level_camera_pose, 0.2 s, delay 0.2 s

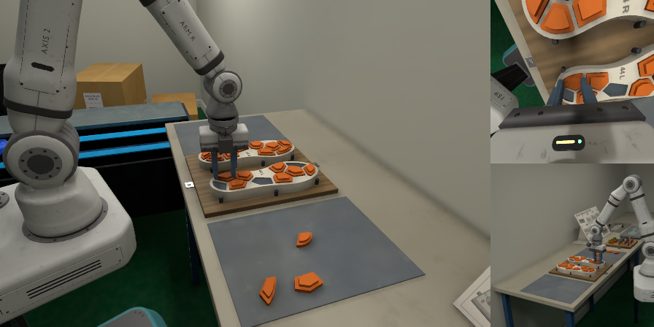R -45 414 676, 0 100 0, 98 0 19, 32. Base. Camera 456, 1 50 87, 100 -2 0
R489604419500600500598500519032 B500500500

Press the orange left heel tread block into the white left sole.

R489603419500600500598500519028
